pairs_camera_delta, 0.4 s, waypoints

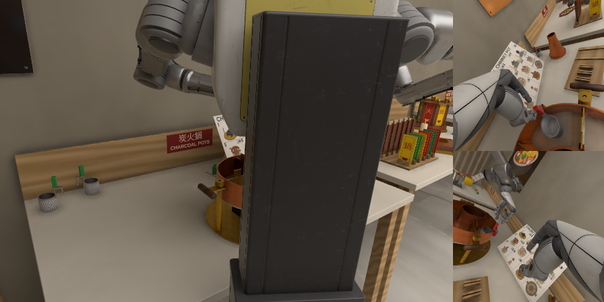R 428 -147 1205, -45 81 38, -87 -49 0, 21, tips 14 25 134, 16 78 136, 7 47 80, -11 43 72. L 139 -55 1132, -1 94 34, -16 33 -93, 10, tips 15 -32 134, 17 -69 136, 7 -47 79, -10 -43 71. Base. Camera 577, 3 -94 -34

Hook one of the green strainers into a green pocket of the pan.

R: position x=+0 y=+0 z=+0 grip=-1 thumb thumb_x=+0 thumb_y=+1 thumb_z=+0 index index_x=+1 index_y=-1 index_z=-1 middle middle_x=+0 middle_y=+1 middle_z=+0 ring ring_x=+1 ring_y=+0 ring_z=+0 | L: position x=-147 y=-21 z=+9 rotation rx=-0.4 ry=+11.0 rz=+4.2 grip=+4 thumb thumb_x=-1 thumb_y=+2 thumb_z=+0 index index_x=-1 index_y=-3 index_z=-1 middle middle_x=+0 middle_y=+0 middle_z=+1 ring ring_x=+0 ring_y=+0 ring_z=+0 | base forward=+0 left=+0 turn_left=+0.0
